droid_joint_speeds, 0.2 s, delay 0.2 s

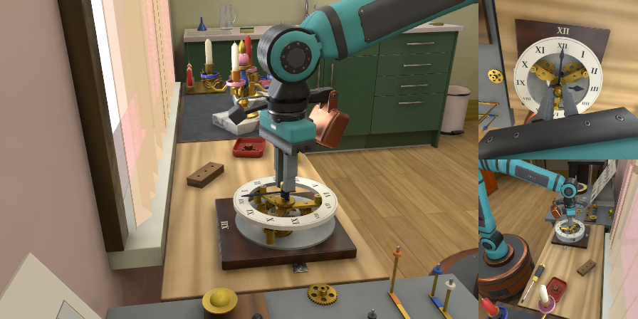R joints -25 5 104 0 70 165, 638 263 101, 0 0 -100, 64 -77 0, 16. Camera 548 897 417, 24 -89 -39, -97 -25 -3

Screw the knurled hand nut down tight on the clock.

[0.00, 0.00, 0.00, 0.00, 0.00, 0.00, 0.74]
